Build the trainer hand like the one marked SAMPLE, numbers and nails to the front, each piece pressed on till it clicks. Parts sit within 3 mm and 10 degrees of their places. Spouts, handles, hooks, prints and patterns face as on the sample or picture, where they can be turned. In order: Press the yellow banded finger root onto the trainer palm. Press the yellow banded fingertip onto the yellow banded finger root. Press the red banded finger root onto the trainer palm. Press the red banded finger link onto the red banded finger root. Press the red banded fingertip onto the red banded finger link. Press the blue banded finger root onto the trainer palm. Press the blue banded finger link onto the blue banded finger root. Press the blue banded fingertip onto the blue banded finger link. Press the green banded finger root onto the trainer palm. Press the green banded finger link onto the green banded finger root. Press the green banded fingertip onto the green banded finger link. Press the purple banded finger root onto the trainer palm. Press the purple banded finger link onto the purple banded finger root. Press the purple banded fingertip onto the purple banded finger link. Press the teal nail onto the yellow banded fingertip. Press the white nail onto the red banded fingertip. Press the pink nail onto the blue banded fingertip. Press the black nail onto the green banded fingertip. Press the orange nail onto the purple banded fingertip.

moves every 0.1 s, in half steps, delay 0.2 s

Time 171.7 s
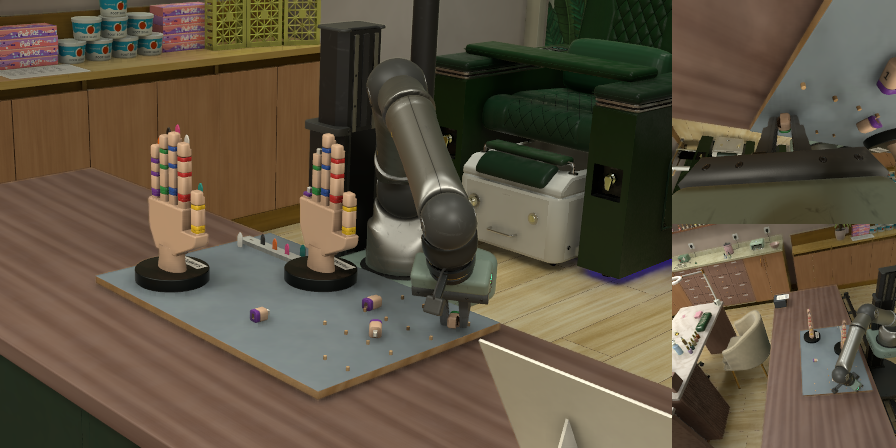C518 R550663640514584553403500526018e527586694

R493440532472488494500
R489442544468486493500
R486448552466484495500
R483450555466486495500
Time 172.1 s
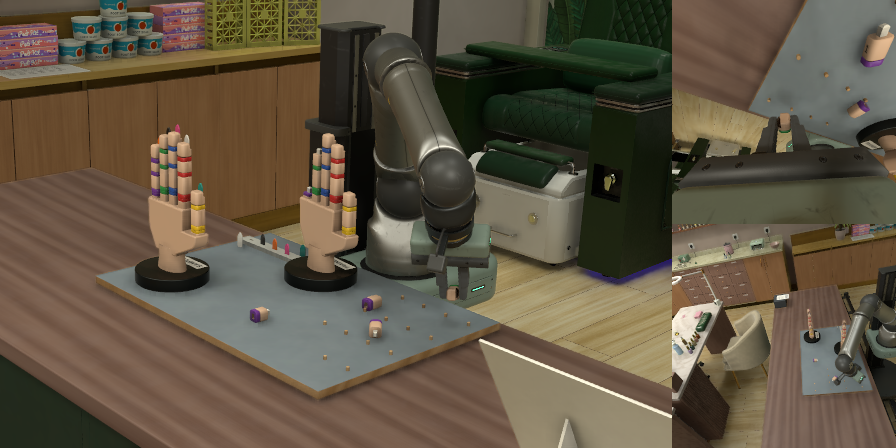C518 R549652644514590541402506520018e526575706

R481452556468486496500
R477454557467484497500
R474456558467484497500
R471456558468486496500
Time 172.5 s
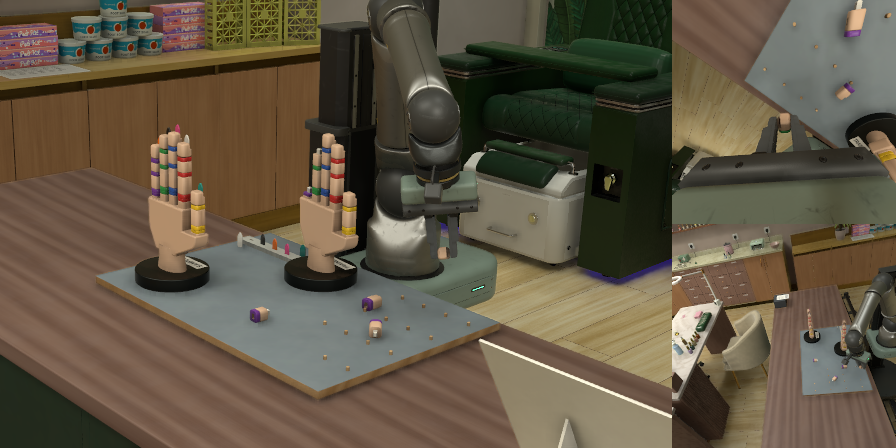C518 R546641657514597518401513505018e528559732

R469456557466486495500
R468456556466486495500
R465458553466486495500
R460458553468484493500
